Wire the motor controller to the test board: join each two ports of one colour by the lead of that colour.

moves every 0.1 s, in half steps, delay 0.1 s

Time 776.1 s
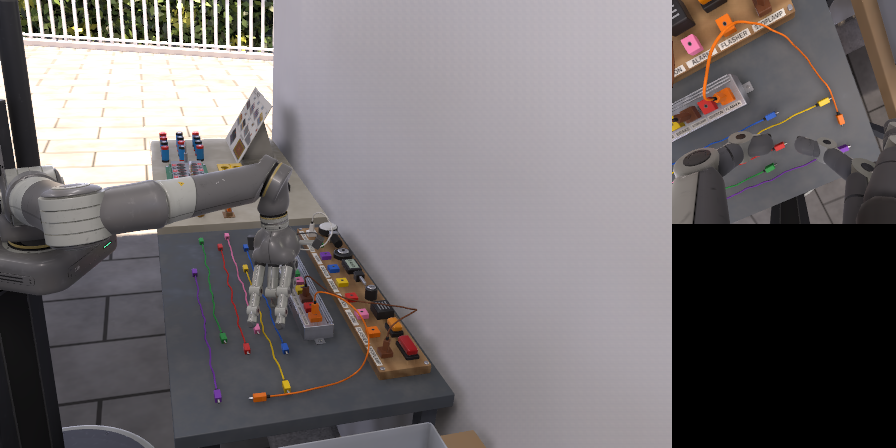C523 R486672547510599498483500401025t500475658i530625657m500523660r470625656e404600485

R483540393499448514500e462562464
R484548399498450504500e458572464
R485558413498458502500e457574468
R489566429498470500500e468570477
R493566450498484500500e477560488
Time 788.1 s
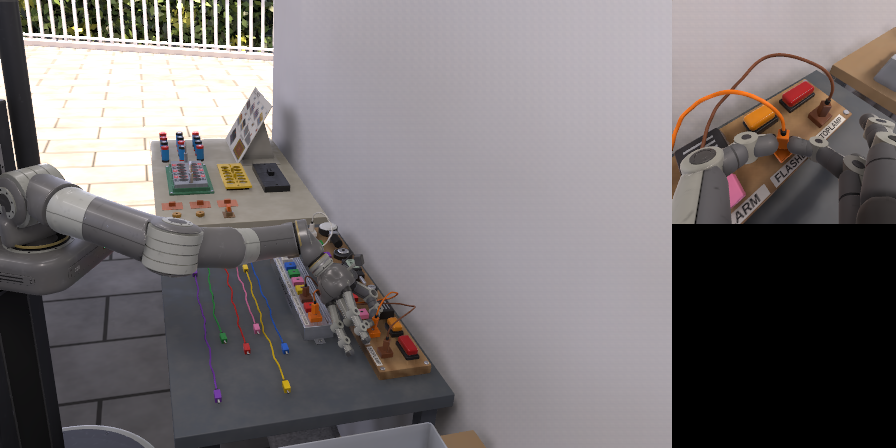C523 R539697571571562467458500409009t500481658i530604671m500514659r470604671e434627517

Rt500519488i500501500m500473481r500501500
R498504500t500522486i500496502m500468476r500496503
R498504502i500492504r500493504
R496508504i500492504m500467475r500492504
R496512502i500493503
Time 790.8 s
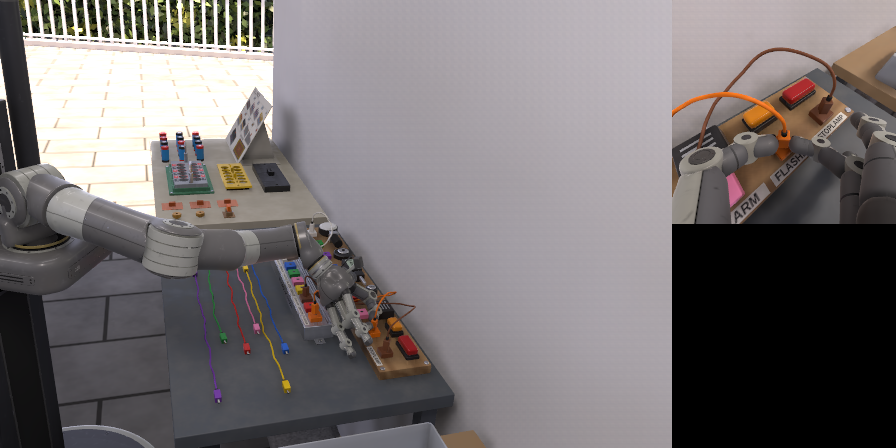C523 R539699571572561467458500409013t500480657i530595675m500517660r470596676e434628517

Ri500517491m500506500r500517490
Rt500497501i500522487r500519488
Ri500517488m500501501r500517488
Ri500512491
Ri500507495r500508494
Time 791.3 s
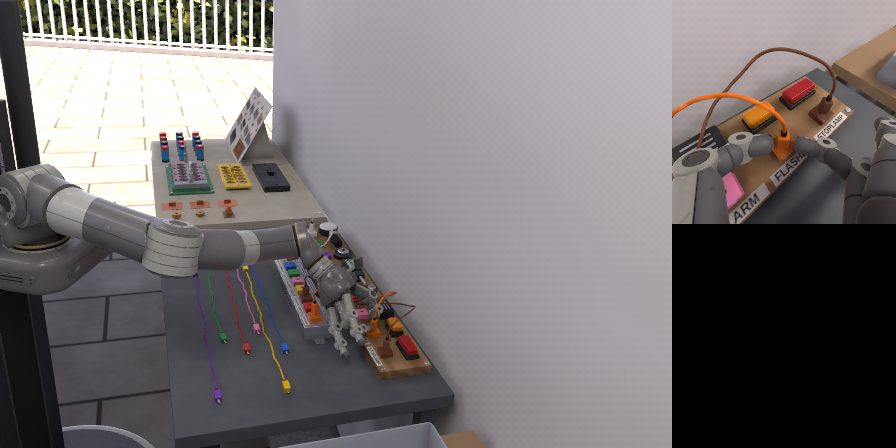C523 R539699571571561467458500409024t500475657i530620661m500523660r470618662e434628517

R498498500
R496484504r500502498
R495468511i500501499e500486498
R497456530e507484513
R499448550e515478529
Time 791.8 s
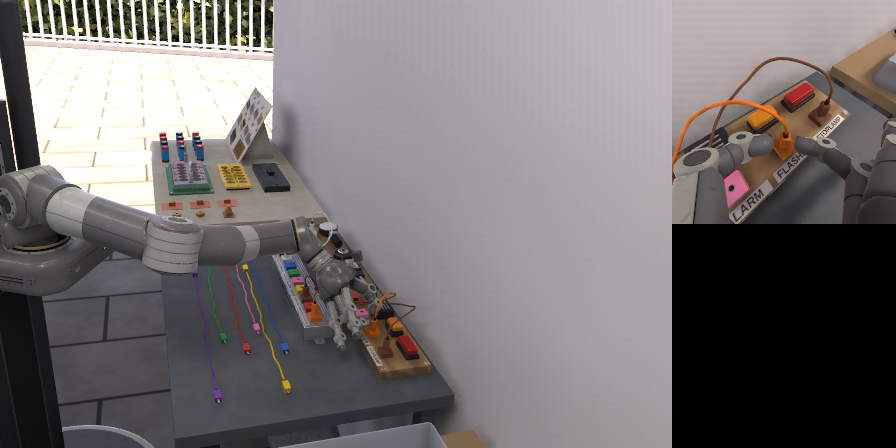C523 R538694573572561467458500409024t500475658i530624657m500522660r470621660e434626517

R497434569500500502500r500503497e520468542
R488424578500500504500r500503497
R469418573505502512500r500503497
R451422569510504519500r500503497e510450535
R439430572512508523500r500503497e511448547
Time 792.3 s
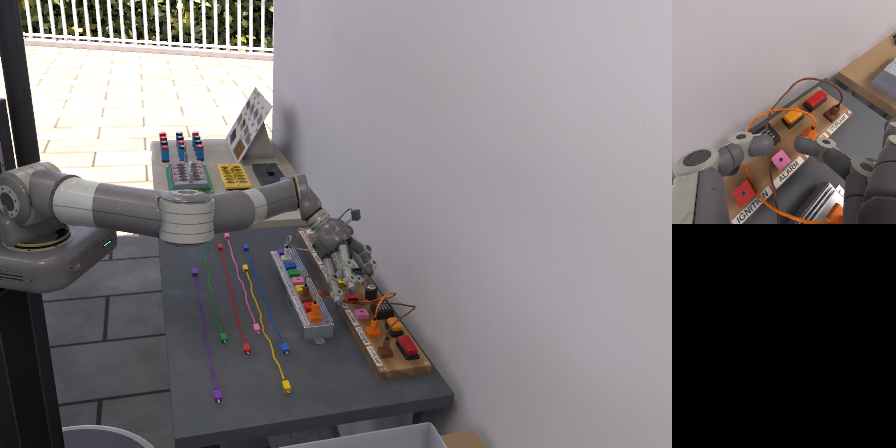C523 R533674592567567468457501410024t500475658i530625657m500522660r470618663e439616528

R430444579513514527500r500503497e512444563
R424458588515518529500e511446571
R422472588517520528500e507452570
R420482586517522528500e505460570
R420488586519522528500r500506495e503464566
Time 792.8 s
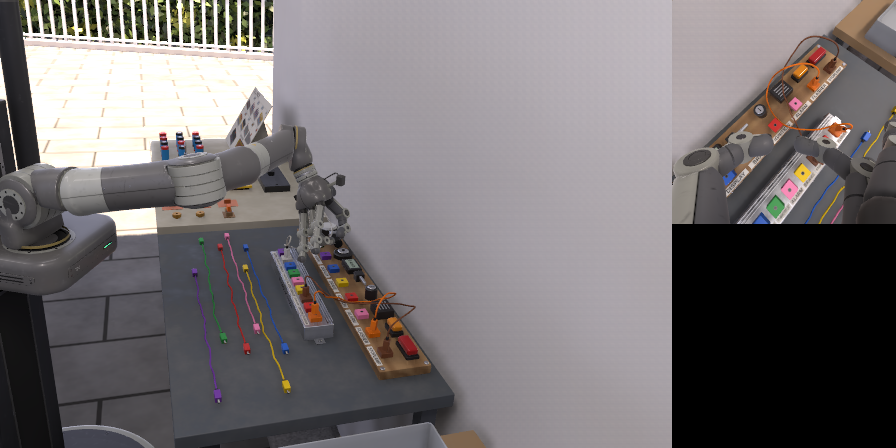C523 R512662615545585471444501417024t500475658i530625657m500522660r470616665e441602543

R420494588519522528500e500472560
R420498586521522526500e499480554
R420502586522520524500r500505496e500492544
R420504586522520524500r500505496e500498538
R420510586522522524500r500505496e502504536
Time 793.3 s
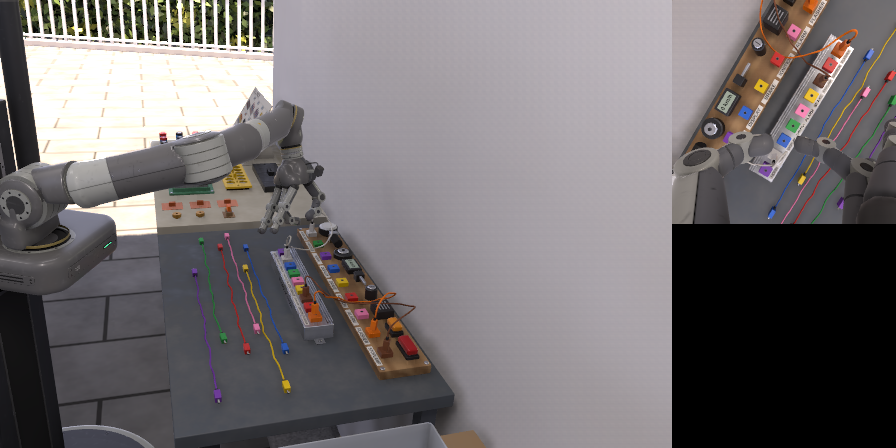C523 R489661640518597483428501430024t500475658i530625657m500522660r470620662e441595559

R420514586524522522500r500504496e503508528
R420516586522520516500e503512526
R420516584517520512500e501510532
R420520586511520509500e499506546
R422526586504522504500e494502561
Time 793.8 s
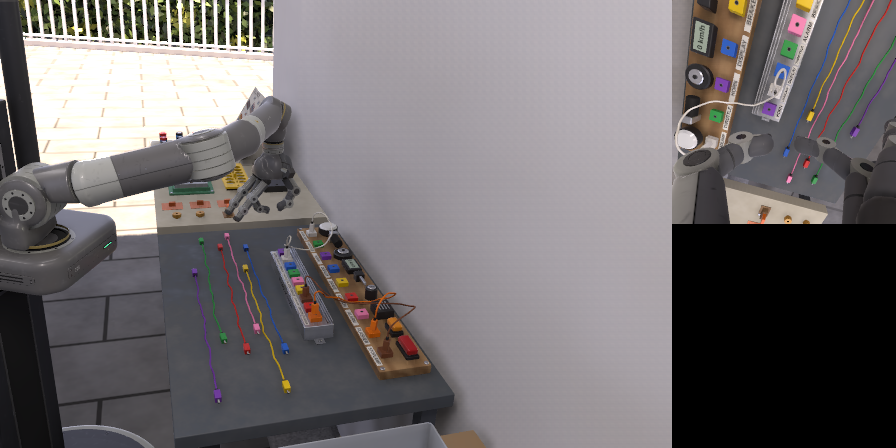C523 R467665665501600499416500446024t500475658i530625657m500522660r470624657e442596568

R420530586502522502500e489500571
R420534586502520500500e485502576
R424538584502520500500e483508576
R426544582502518500500e482516576
R428554580502514500500e480524576
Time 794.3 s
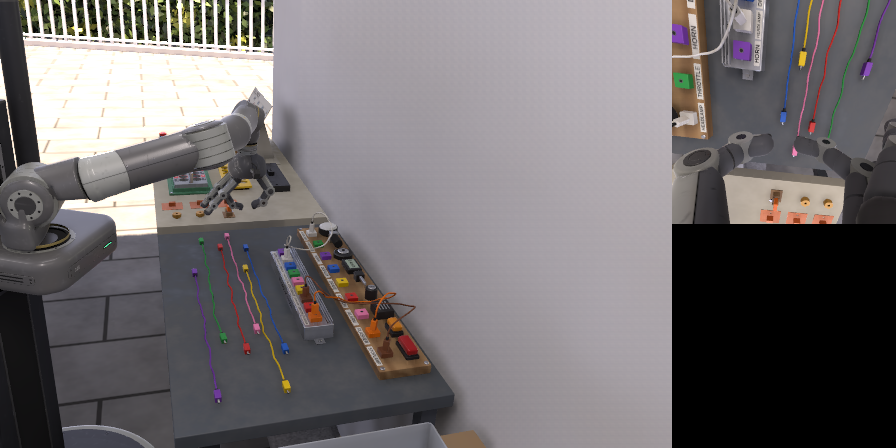C523 R445675689500600499406500465024t500475658i530625657m500522660r470624657e438597589

R431560575502510500500e479534572
R440562562502506500500
R455562549
R471554533
R482544520
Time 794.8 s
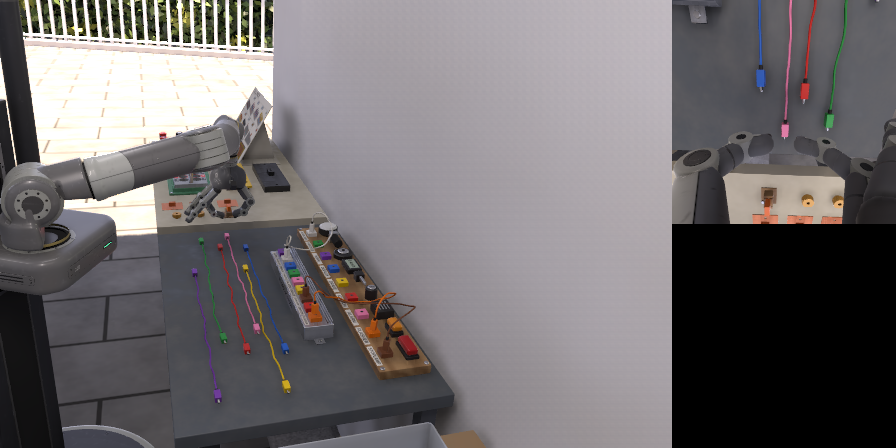C523 R428691707500600499404500471024t500475658i530625657m500522660r470624657e432605609

R491536509e499526510
R496528504e502524502
R498516500
hold
hold
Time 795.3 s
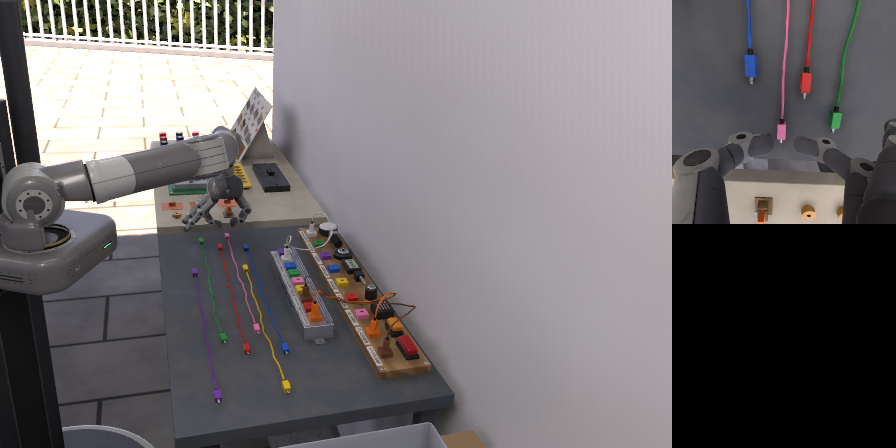C523 R426699709500600500404500471024t500475658i530625657m500522660r470624657e431611612

hold
hold
R502512500
R504528502
R504538502
R502540500
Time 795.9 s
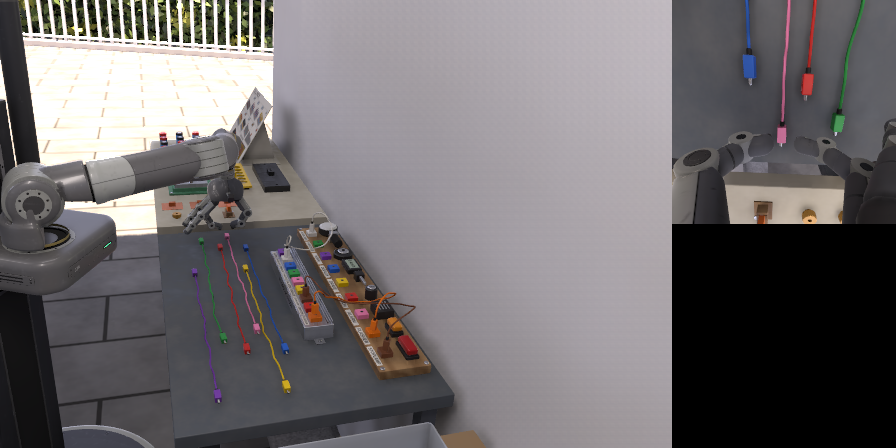C523 R427702709500600500404500471024t500475658i530625657m500522660r470624657e431613612

R500532498
R500524500
R500518500e502518498
R500514500
hold
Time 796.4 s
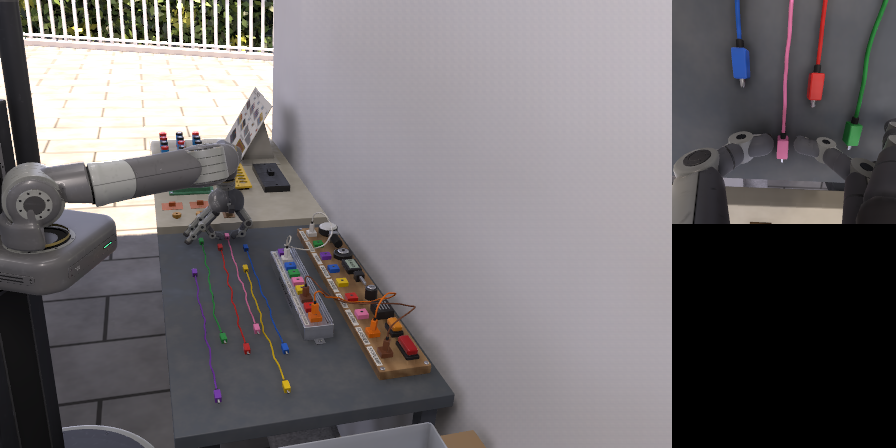C523 R427711709500600500404500471024t500475658i530625657m500522660r470624657e431618613

hold
Rt500504500m500496500
Rt500505500
Rm500495500
R500504498t500504501m500496501
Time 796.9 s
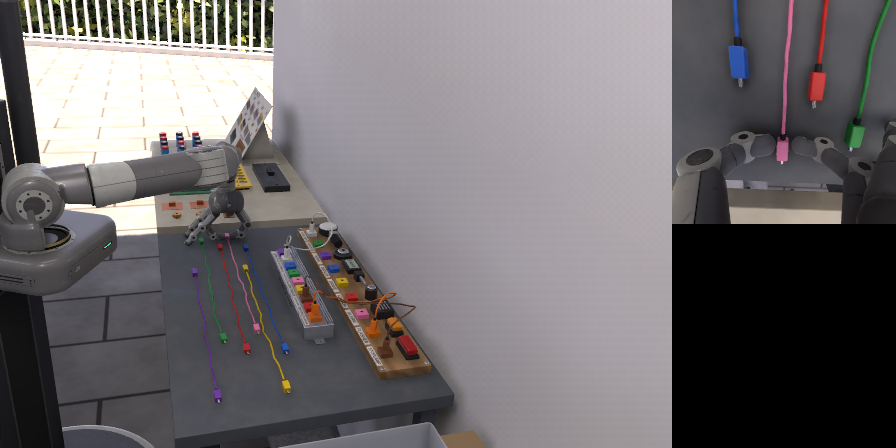C523 R427711709500600500404500471017t500478657i530625657m500519659r470624657e431618613

Rm500496501
Rt500503501m500496501
Rt500499500m500499500
Rt500500499i500498502m500497499r500498502
Rt500502498i500493506m500495497r500494505
R500504500t500503498m500493497r500493506
R502502498i500492506m500494497r500492506
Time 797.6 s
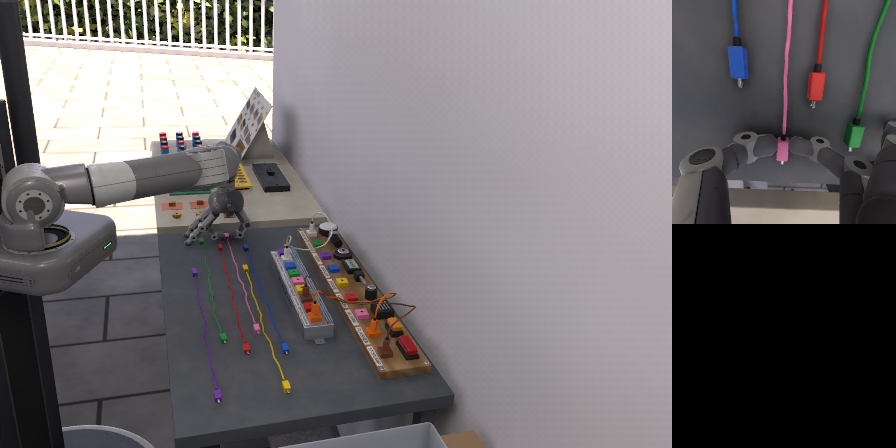C523 R427711709500600500404500471011t500481657i530623658m500515659r470623659e431618613

R502502498t500504499i500492506m500494498r500492506
R502502498500500500500i500492506r500492506
Ri500492506r500492506
R504502500t500505498i500492506m500493497r500492506
R504496500
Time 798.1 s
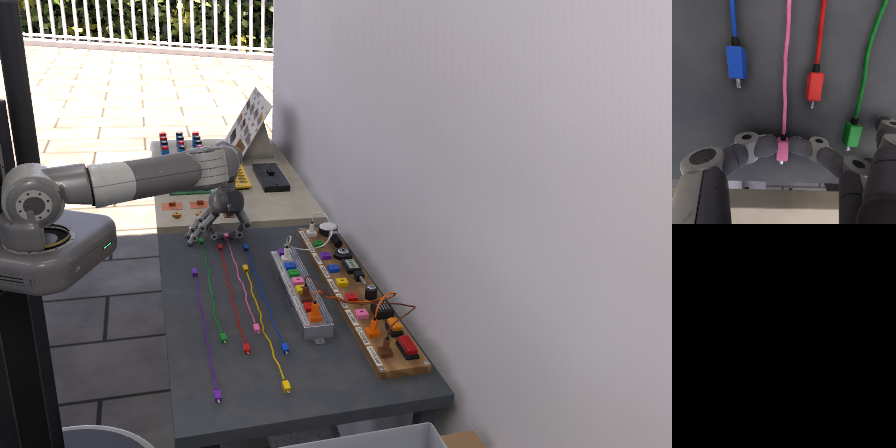C523 R426711709498600500404499471009t500481657i530618663m500514660r470617663e431619613

R504490500i500492505r500492505
R502486500i500492505r500492505
R500482500i500492505r500492505
R500470500i500492505m500492496r500492505
R500462500i500492505r500492505
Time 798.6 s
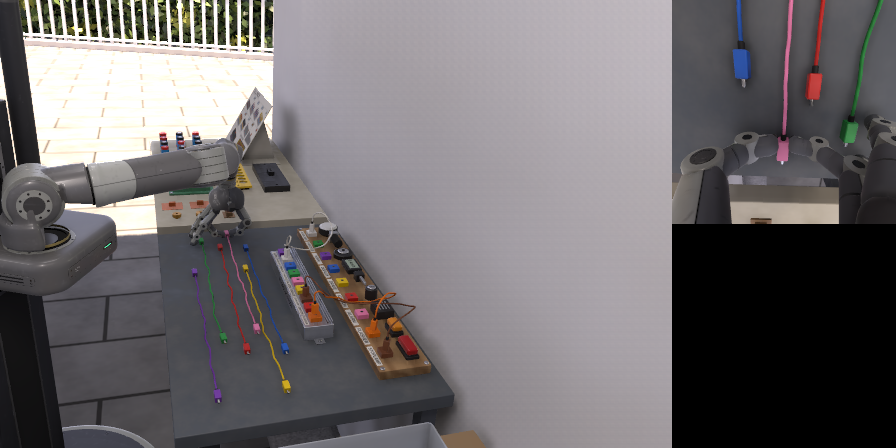C523 R427708709499600500404499471009t500482657i530608669m500514660r470607670e431616613

R498464500i500492504r500491504
R498474500i500493503r500493503
R500486500
Ri500496502r500498501
hold
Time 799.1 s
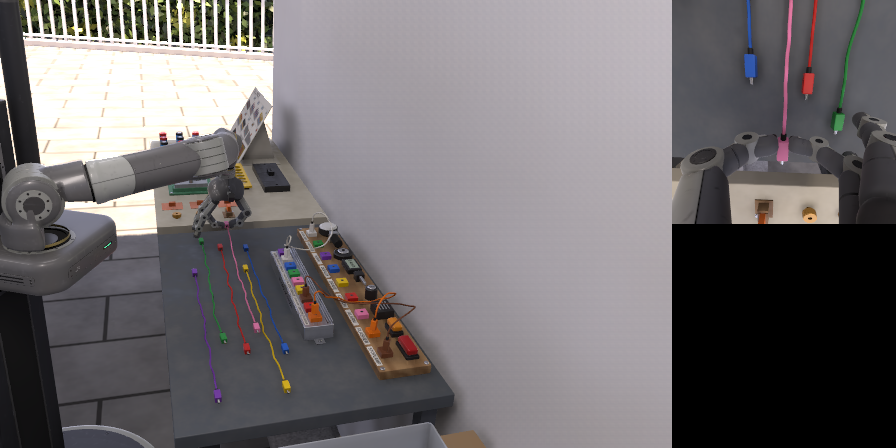C523 R427700709500600500404500471009t500482657i530597675m500514660r470596675e431611612

hold
hold
hold
R500500498
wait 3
R501482494e504494496
R505462487e507482485
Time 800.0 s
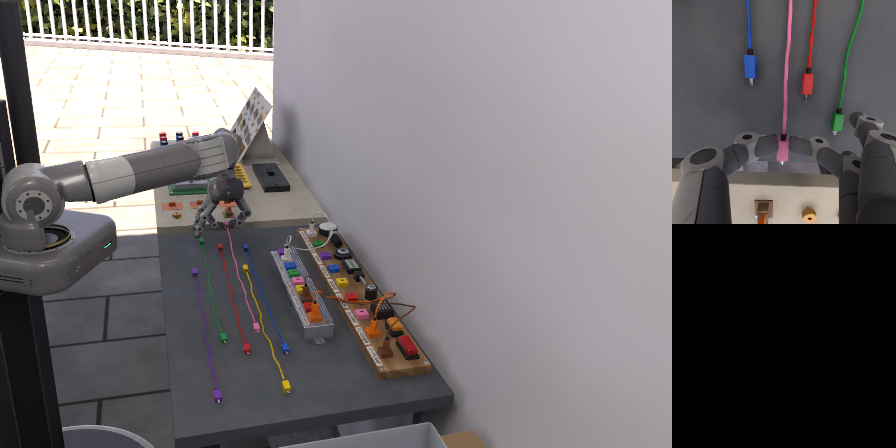C523 R427700709500600500404500471009t500482657i530594677m500514660r470595676e431611612

R509442471500498500500e513466467
R515428452e517454452
R520418436500494500500e520444436
R524414421498490500500e520446422
R526414415498488502500
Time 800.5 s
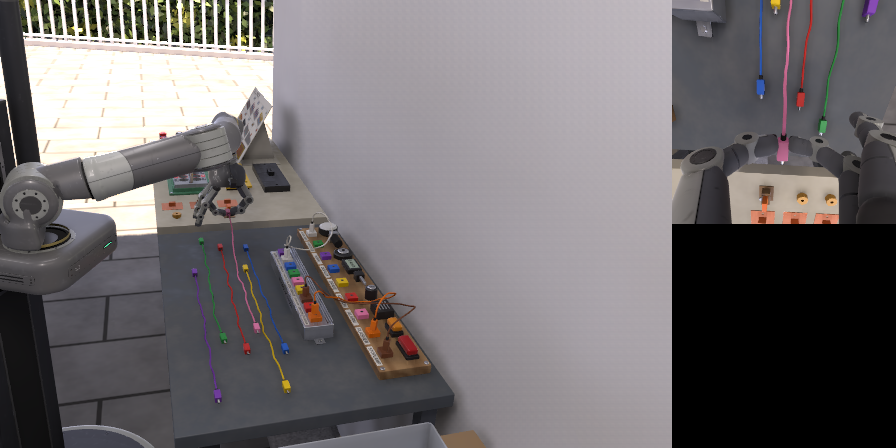C523 R430684699500600501405501468009t500482657i530594677m500514660r470595676e435601600

R527416411496486500500
R527418409492484499500e500444424
R527420409490484497500e495448432
R529424409485486493500e484440443
R529424409479486492500e475434454
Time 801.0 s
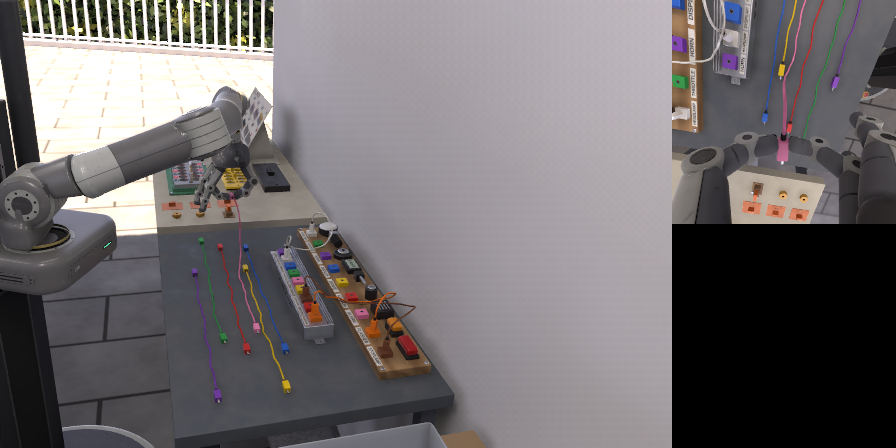C523 R437661674502600498410501456009t500482657i530594677m500514660r470595676e437586577

R527422407477486490500e470432459
R529422409477486488500e464432457
R529422407477486488500e460434458
R529422409479486488500e457438456
R529420409479486486500e455442454
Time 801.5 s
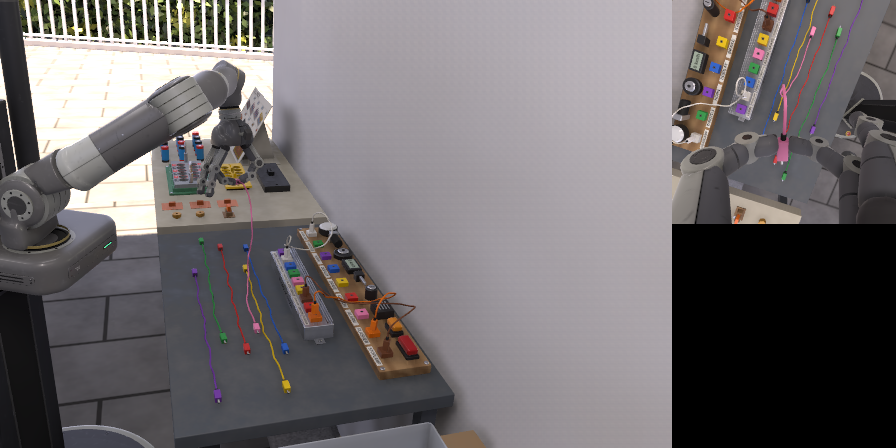C523 R446639648514597481417501444009t500482657i530594677m500514660r470595676e429568563

R527420409479486486500e453446454
R527422411478486484500e451450453
R529422409478486484500e451456449
R531420408480486484500e450462445
R531420408480486484500e438458446
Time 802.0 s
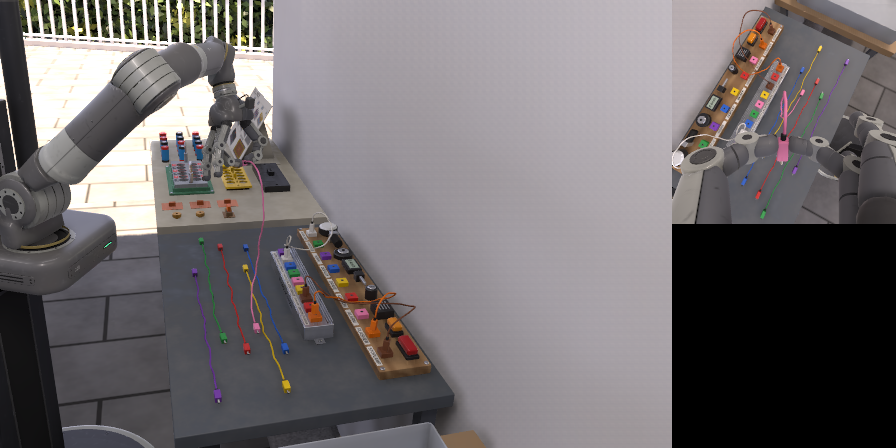C523 R454617623531589467427501432009t500482657i530594677m500514660r470595676e416554548

R531422406480486484500e436464444
R533424408482488482500e436470442
R535428406482490482500e446482439
R537430406484490481500e450492439
R541434405484494481500e454498442
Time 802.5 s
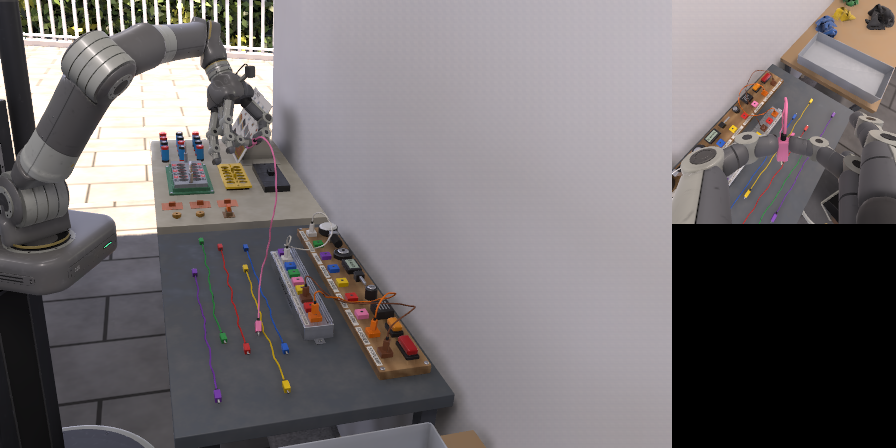C523 R463595597550576459436500423009t500482657i530594677m500514660r470595676e400547530

R542438401484498481500e470510443
R546446401484500481500e480520442
R552454398486502481500e480522444
R556464396488502485500e494538440
R560478398491500491500e514558436
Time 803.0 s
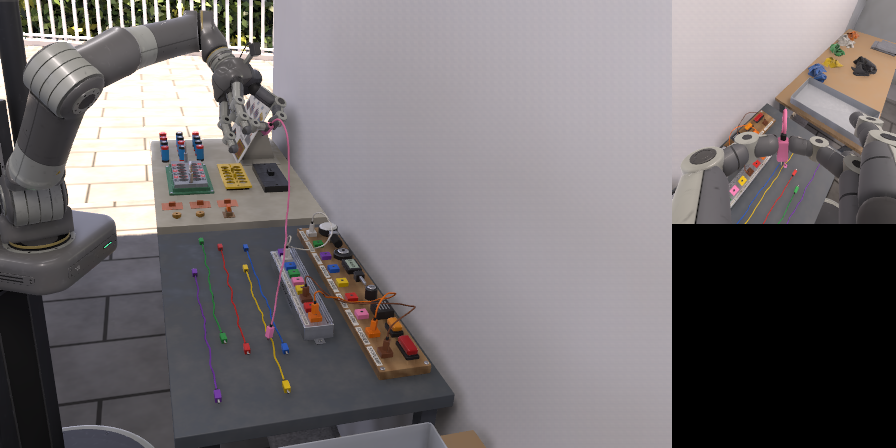C523 R476579569563561452439500421009t500482657i530594677m500514660r470595676e392551513

R569506403495500494500e530576439
R570536417t500504499e539584446
R554574460e541572466
R533604507e539552488
R513612545e537530508
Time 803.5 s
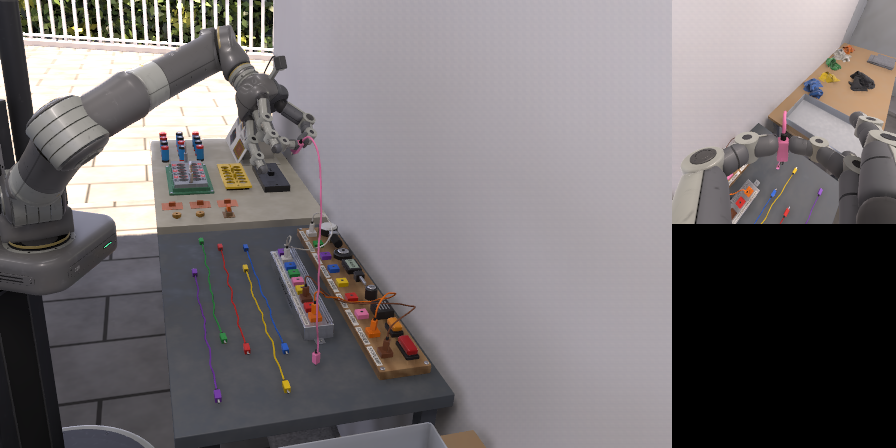C523 R493585546565557450439500421009t500482658i530594677m500514660r470595676e400570498

R500610562e537512524
R493606569e538500536
R491602573e543496546
R490598577e548498556
R490596579e551502563
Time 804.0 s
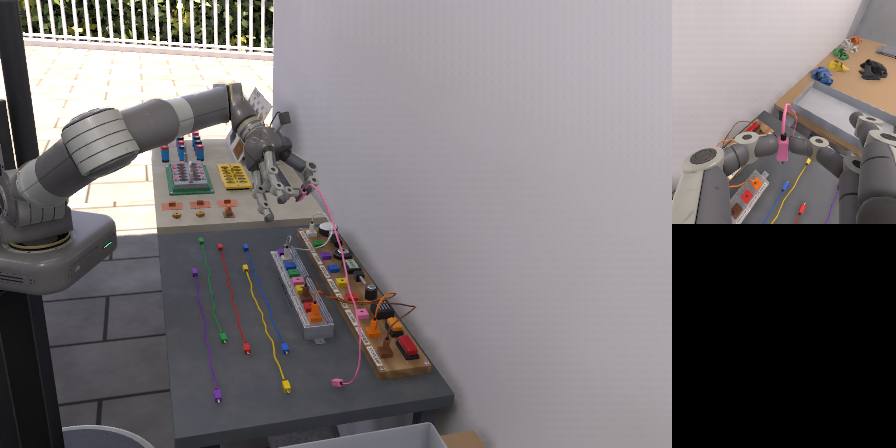C523 R494615562566555449438500421009t500482658i530594677m500514660r470595676e411573506

R490594579e553508571
R492592583e556514577
R495590587e557520585
R497590587e557530589
R499590587e553540589
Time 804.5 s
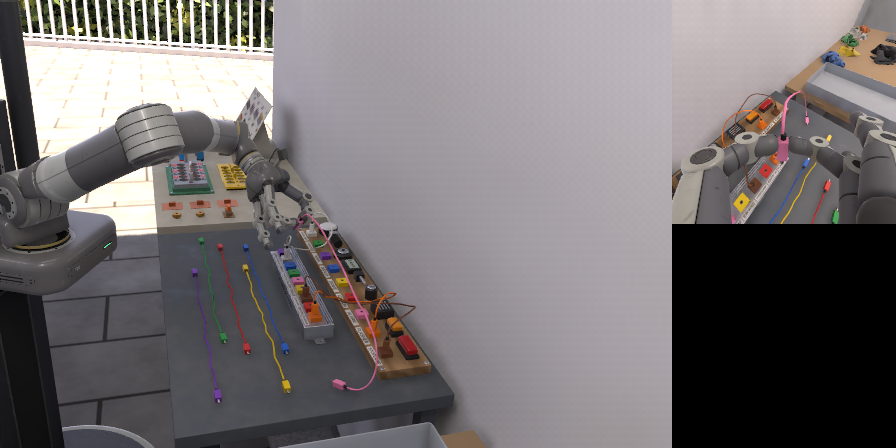C523 R492641585565555449438500421009t500482658i530594677m500514660r470595676e426575528

R503590586e549550590
R504590584e545560588
R506590582e538566583
R507590572e531570573
R508586560e524568560
